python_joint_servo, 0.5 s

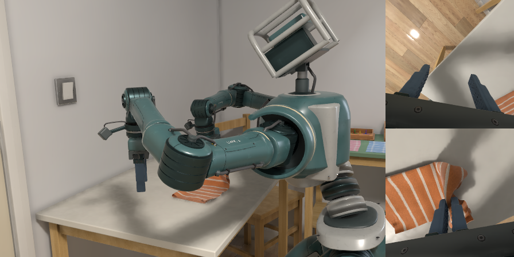R joints 101 22 -93 112 -79 99 -82, 354 -72 866, -3 -22 -98, -13 -97 22, 8. L joints 105 77 -84 118 -77 107 -107, 359 346 932, 0 1 -100, 50 -86 -1, 70. Torso joints 253. Base. Camera -169 1098 1237, 44 -88 -19, -90 -44 -4
right.servo_j([1.757, 0.384, -1.626, 1.963, -1.377, 1.736, -1.435])
right.gripper.move(0.008)
left.servo_j([1.834, 1.338, -1.474, 2.058, -1.351, 1.860, -1.862])
left.gripper.move(0.070)
torso.move(0.253)
base.move(0.000, 0.000, 0.000)

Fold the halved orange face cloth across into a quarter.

right.servo_j([1.763, 0.335, -1.627, 1.918, -1.362, 1.750, -1.430])
right.gripper.move(0.004)
left.servo_j([1.832, 1.340, -1.475, 2.059, -1.353, 1.858, -1.863])
torso.move(0.254)
